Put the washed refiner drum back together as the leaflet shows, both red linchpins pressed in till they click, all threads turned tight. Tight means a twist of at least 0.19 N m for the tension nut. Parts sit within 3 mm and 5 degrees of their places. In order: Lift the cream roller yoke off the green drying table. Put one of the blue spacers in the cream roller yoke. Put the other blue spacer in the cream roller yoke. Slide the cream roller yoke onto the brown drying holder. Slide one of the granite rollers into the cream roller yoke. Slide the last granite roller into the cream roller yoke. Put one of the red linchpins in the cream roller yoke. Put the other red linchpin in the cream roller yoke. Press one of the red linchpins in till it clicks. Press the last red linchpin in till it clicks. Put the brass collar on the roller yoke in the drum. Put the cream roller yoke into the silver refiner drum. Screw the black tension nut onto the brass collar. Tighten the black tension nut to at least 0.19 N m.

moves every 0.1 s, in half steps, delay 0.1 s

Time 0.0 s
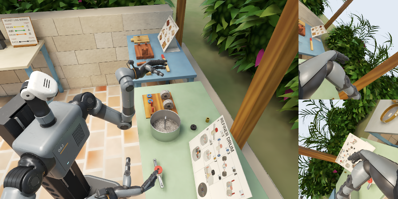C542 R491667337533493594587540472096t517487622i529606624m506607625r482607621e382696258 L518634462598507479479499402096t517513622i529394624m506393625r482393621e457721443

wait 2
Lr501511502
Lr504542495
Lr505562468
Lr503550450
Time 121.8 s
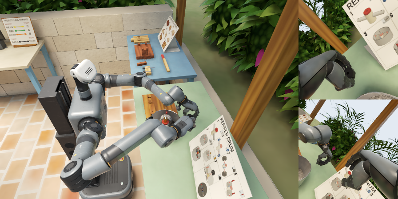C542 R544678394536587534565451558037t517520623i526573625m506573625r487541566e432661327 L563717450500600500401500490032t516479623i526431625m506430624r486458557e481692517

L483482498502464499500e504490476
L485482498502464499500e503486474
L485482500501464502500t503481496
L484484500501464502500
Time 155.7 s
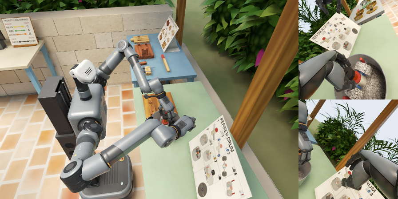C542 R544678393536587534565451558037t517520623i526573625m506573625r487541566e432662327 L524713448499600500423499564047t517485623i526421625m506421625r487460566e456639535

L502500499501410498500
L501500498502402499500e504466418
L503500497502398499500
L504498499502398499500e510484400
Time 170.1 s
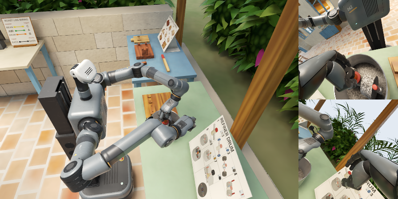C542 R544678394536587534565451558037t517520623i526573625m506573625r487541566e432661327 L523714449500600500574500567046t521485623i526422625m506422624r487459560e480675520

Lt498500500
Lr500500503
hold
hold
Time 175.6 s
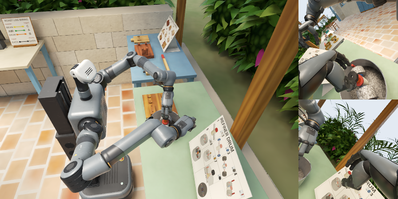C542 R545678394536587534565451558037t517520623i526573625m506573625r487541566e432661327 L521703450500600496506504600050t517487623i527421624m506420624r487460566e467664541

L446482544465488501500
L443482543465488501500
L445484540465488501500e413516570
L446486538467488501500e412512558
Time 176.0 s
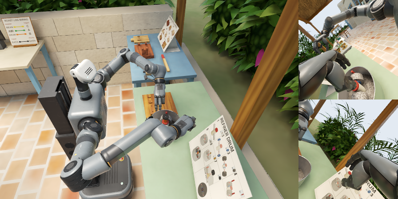C542 R544678394536587534565451558037t517520623i526573625m506573625r487541566e432661327 L510697457502596471497529596050t517487623i527420624m506420624r487460566e451667559

L455488531471492502500e427518543
L467492524478494502500e446520530
L483496513e473512514
hold
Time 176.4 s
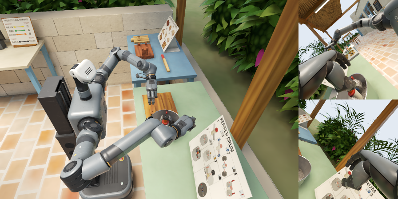C542 R544678394536587534565451558037t517520623i526573625m506573625r487541566e432661327 L500694463506587452490549587050t517487623i527420624m506420624r487460566e435670569

hold
L502500499500500500500
hold
hold
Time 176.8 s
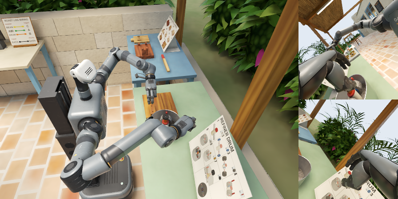C542 R545678394536587534565451558037t517520623i526573625m506573625r487541566e432661327 L499694464505587451490549586050t517487623i527420624m506420624r487460566e434671569

hold
hold
hold
hold
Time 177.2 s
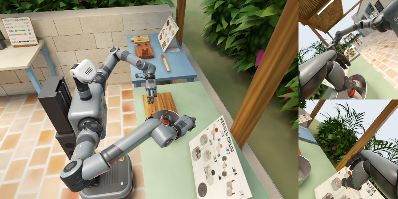C542 R544678394536587534565451558037t517520623i526573625m506573625r487541566e432661327 L499694464506587451490550586050t517487623i527420624m506420624r487460566e434671569

L498500501
hold
hold
hold
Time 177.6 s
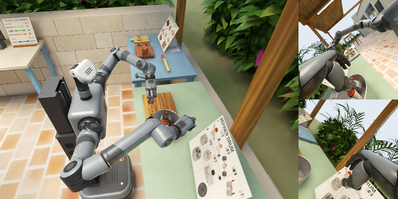C542 R544678394536587534565451558037t517520623i526573625m506573625r487541566e432661327 L499694464506587451490550586050t517487623i527420624m506420624r487460566e433671569

hold
hold
L500500500
done
